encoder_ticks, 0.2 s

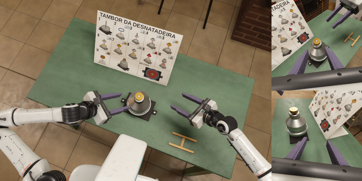R joints 108 71 -113 115 -63 31 -30, 509 -166 137, 43 69 -58, 84 -54 0, 70. L joints 99 63 -82 138 -103 54 36, 429 80 206, 52 -56 -64, -74 -68 0, 58. Torso joints 328. Camera 118 -45 1210, 35 7 -93, 22 -98 0
3274,2857,758,3355,1333,2399,1702,70,3172,2767,1112,3619,881,2666,2454,58,328

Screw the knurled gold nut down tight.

done
